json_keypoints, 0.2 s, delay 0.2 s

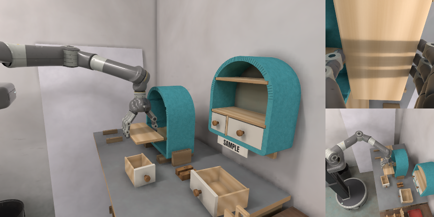R 678 -107 145, 0 -1 -100, -99 12 0, 133, tips 0 -80 177, 30 77 178, 0 76 179, -30 76 178. Base. Camera 287 -927 466, 53 82 -22, 84 -54 1
{"arm": {"points": [678.1, -105.5, 265.2, 753.6, -115.9, 145.0, 601.7, -98.0, 145.5], "thumb": [0.0, -79.8, 176.7], "index": [30.3, 76.5, 178.4], "middle": [0.0, 76.4, 178.5], "ring": [-30.3, 76.3, 178.2]}, "base": [0.0, 0.0, 0.000]}

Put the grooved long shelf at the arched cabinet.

{"arm": {"points": [678.8, -109.9, 265.4, 747.9, -119.2, 145.7, 610.6, -100.5, 145.1], "thumb": [0.0, -50.3, 179.9], "index": [30.3, 61.5, 180.4], "middle": [0.0, 61.4, 180.5], "ring": [-30.3, 60.3, 180.2]}}
